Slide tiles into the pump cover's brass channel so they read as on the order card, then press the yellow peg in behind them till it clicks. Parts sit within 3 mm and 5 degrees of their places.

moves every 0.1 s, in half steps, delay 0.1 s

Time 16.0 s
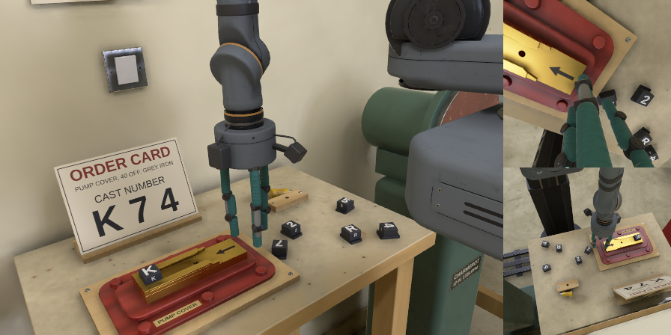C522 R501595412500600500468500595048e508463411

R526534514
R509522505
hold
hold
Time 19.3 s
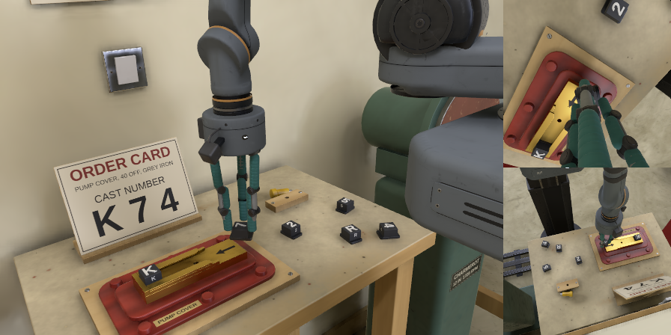C522 R490587407500600499598500519033e506457399

R471494485500584500500
R472498487500578500500
R481510491500556500500
R489518494503534501500
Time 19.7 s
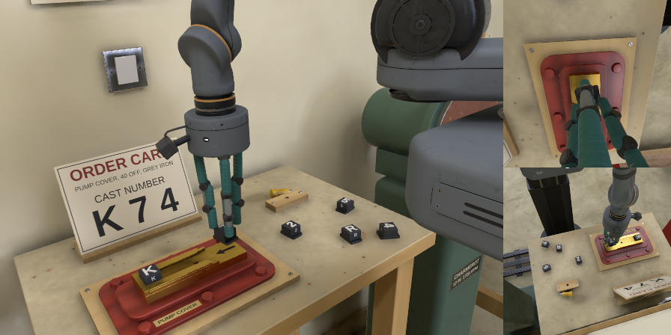C522 R485587404500600500595500468033e504457395

R495514498501516502500
R497504499500506500500
R500500500
hold
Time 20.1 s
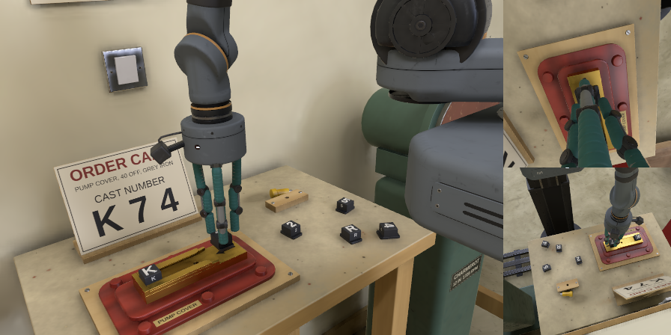C522 R484589404500600500590500457033e501460394

R499502498
R493508494
R486516489500498500500
R483516488
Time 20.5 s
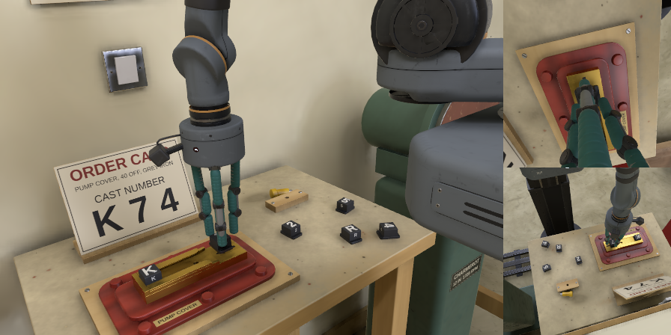C522 R482591403500600500591500458033e500461394

R484512490500498500510
R490506493
hold
hold
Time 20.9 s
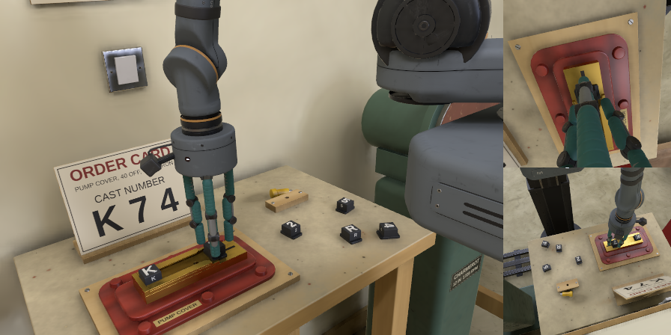C522 R480593401500600500591500458043e498463392

R499500498
R487506491500502500500
R476510482
R467506478500502500500
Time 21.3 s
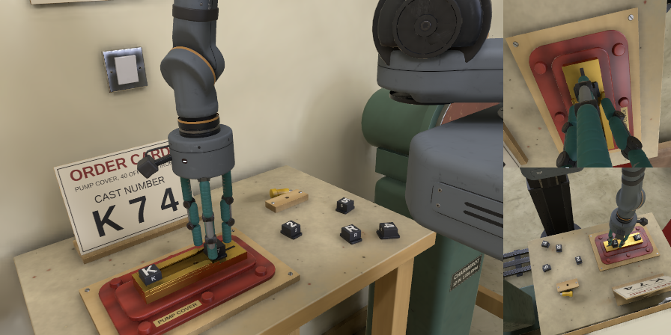C522 R478594399500600500591500458043e496465391

R462502476
R457500469
R451500466
R448500465
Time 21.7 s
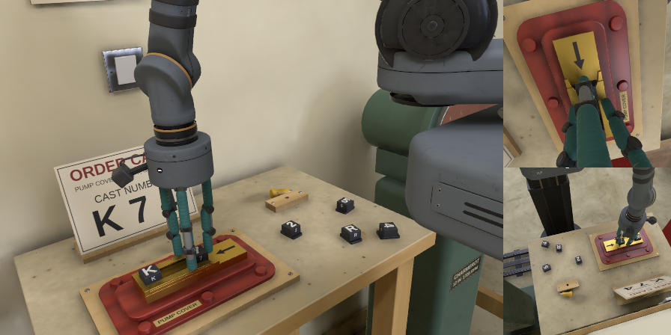C522 R468594393500600500590500457043e492467384

R451500466
R461500474
R474500483
R489500492
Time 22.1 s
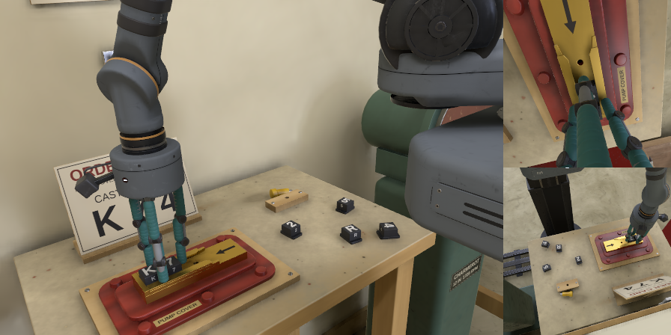C522 R460594387500600500590500457043e488469379

hold
hold
R504476503500500500505
R515456508
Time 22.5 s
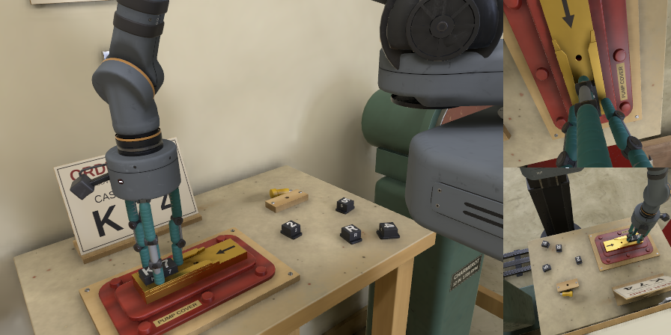C522 R460592387500600500590500457043e489468378

R551464520
R590486533
R610500541
R614508541499502498500
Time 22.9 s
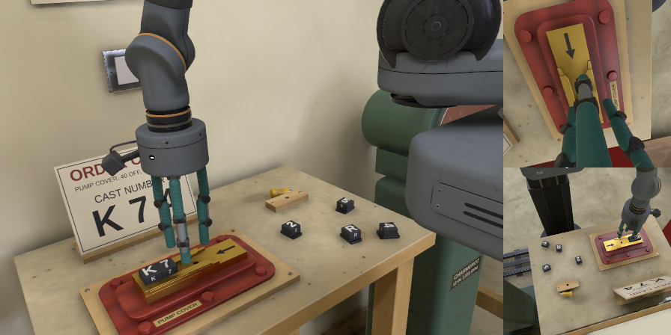C522 R476587393499600500590501457048e498459385

R610512537499502498500
R602510534
R583508527
R560506520
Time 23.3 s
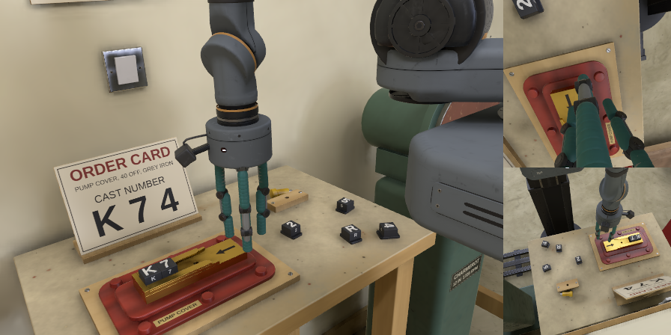C522 R496589400500600500590500456048e504457394

R545506516
R543504517
R545504516
R561506522500502500500
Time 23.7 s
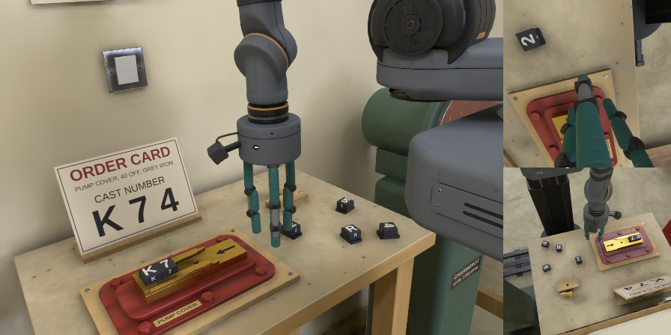C522 R508590405500600500590500456048e510458404

R585508531
R603510536
R613510538
R615510539
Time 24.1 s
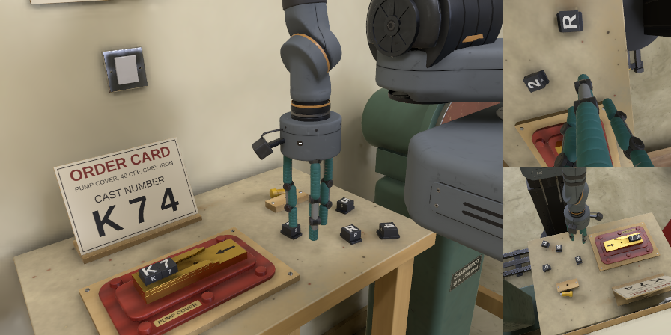C522 R529593412499600500590501456048e529460416

R614512541501502497500
R615512543
R614510541
R598516534499502498500
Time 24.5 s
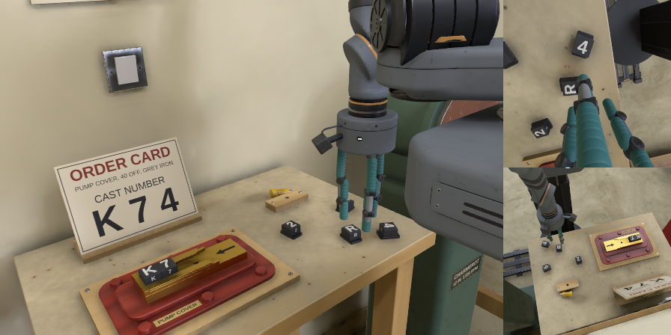C522 R551595420499600500589501455048e548462425

R561528522
R527532511
R507518506
R501504502
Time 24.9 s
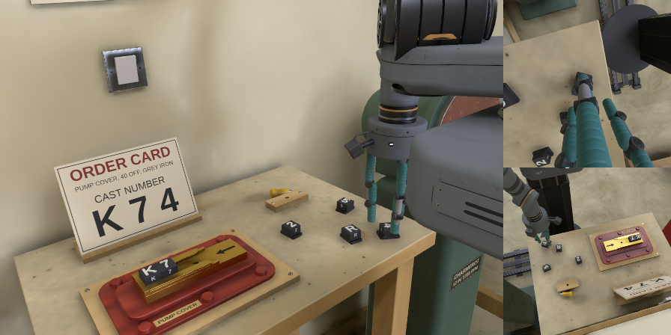C522 R562600424500600499589500454048e565468433

hold
hold
hold
hold
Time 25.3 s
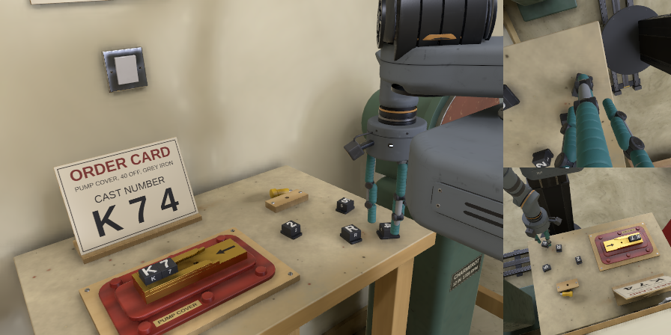C522 R563600424500600500589500454048e565468433

hold
R504510500
R510520502
R508522503
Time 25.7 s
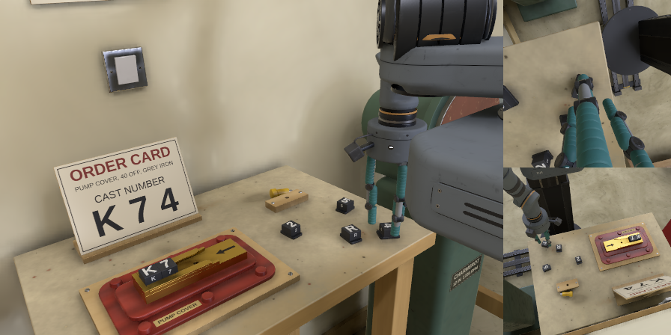C522 R563602424500600500589500454048e565469434

R503520501
R500514500
hold
hold
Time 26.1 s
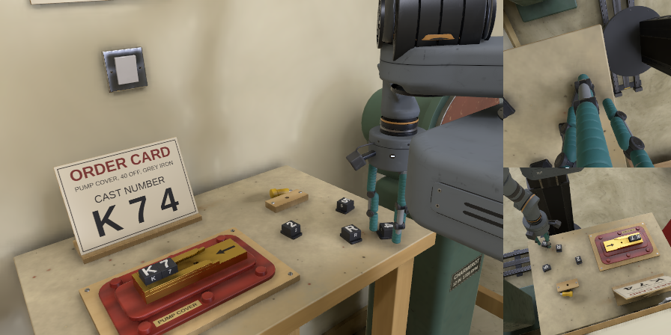C522 R564605425500600500589500454048e567474436

R500498500502500499476e496496482
Re494496478
R499500498
hold
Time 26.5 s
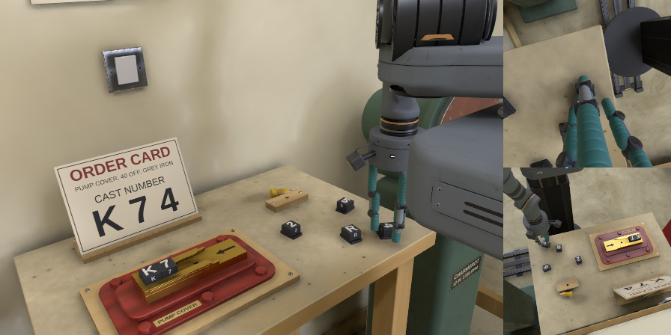C522 R564605424500600501589500454037e566473433

hold
hold
hold
hold
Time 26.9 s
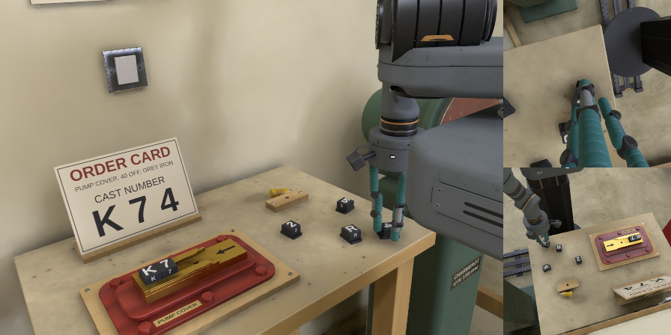C522 R564605425500600501589500454033e566473433

hold
hold
R498474501e492472479
R490450498498494501500e481444454
R459440488500468500500e444438433
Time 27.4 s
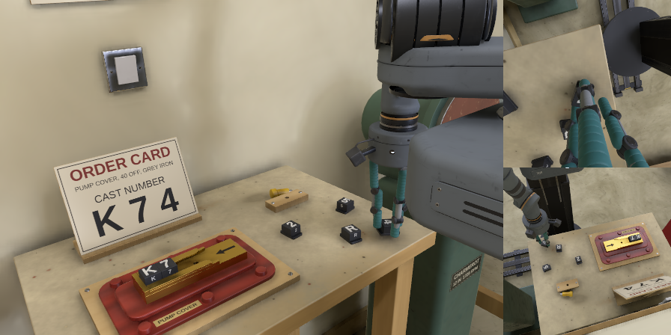C522 R563601425500600500589500455033e566471432

R422446479500440500500e412446426
R395464474499420498500
R383482471500412500500
R383492471498410501500
